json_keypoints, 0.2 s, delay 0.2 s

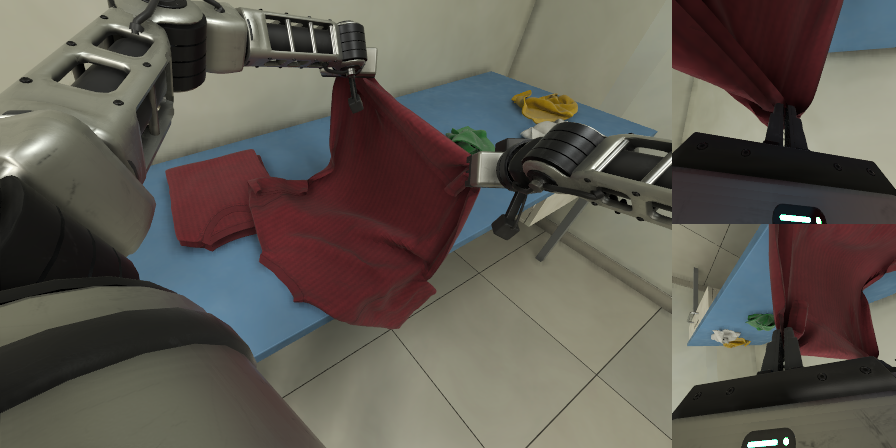R 601 157 1039, 58 46 -67, -62 78 0, 4. L 675 533 1114, 69 54 -48, -62 79 0, 5. Base. Head 42 45. Camera 100 55 1364, 52 47 -71, 67 -74 0
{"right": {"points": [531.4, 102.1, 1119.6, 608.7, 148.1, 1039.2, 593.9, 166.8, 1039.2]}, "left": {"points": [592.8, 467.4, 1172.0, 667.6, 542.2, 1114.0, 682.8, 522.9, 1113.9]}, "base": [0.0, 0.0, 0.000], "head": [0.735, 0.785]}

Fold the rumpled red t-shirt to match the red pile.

{"right": {"points": [526.8, 101.9, 1119.2, 602.9, 149.4, 1038.9, 590.5, 165.1, 1038.9]}, "left": {"points": [588.6, 467.8, 1171.6, 663.8, 542.1, 1113.6, 678.1, 524.0, 1113.6]}, "base": [3.3, 0.0, 0.000], "head": [0.733, 0.786]}
